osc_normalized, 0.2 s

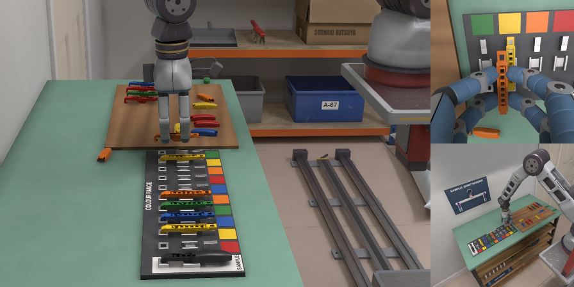R 769 193 64, -3 0 -100, 2 100 0, 7, tips 18 -11 147, 18 12 146, -18 12 146, -18 -11 146. Base. Camera 798 1325 511, -8 -92 -38, -100 8 2

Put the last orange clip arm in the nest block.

[-0.045, 0.190, -0.045, -0.002, 0.007, 0.017, 1.00, 0.000, 0.000, 0.000, 0.000, 0.000, 0.000, 0.000, 0.000, 0.000, 0.000, 0.000, 0.000, 0.000, 0.000, 0.000]
